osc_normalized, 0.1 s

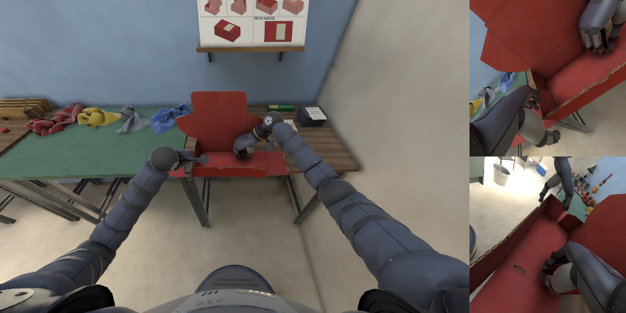R 590 -31 887, 2 0 -100, 1 100 0, 0, tips 16 38 123, 20 54 124, 5 50 124, -12 49 121, -25 51 109. L 503 181 911, 1 0 -100, -100 -2 -1, 57, tips 15 -11 125, 21 -83 126, 5 -83 126, -13 -84 122, -28 -85 109. Base. Head 1 49. Camera 124 0 1426, 66 1 -75, 1 -100 0

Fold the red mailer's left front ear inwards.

[0.000, 0.000, 0.000, 0.000, 0.000, 0.000, 1.00, 0.000, 0.000, 0.000, 0.000, 0.000, 0.000, 0.000, 0.000, 0.000, 0.000, 0.000, 0.000, 0.000, 0.000, 0.000, 0.000, 0.000, 0.000, 0.000, 0.000, 0.000, -0.16, 0.001, -0.013, -0.001, 0.003, 0.011, -0.004, -0.003, 0.012, 0.000, 0.000, 0.012, 0.000, 0.000, 0.016, 0.000, 0.000, 0.000, 0.000, 0.000, 0.000]
